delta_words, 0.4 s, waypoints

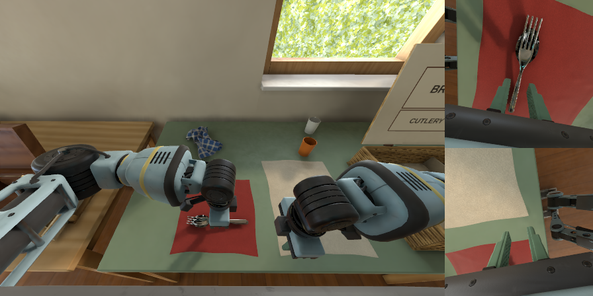R 165 445 110, 0 100 0, 0 0 -100, 30. L -8 481 177, -1 100 0, 0 0 100, 30. Base. Head 0 45. Camera 531, 0 70 71, 100 0 0

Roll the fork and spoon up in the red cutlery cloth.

R left 67 down 43 near 6 tipaway 0 L left 102 up 11 near 61 tipaway 0 E500501
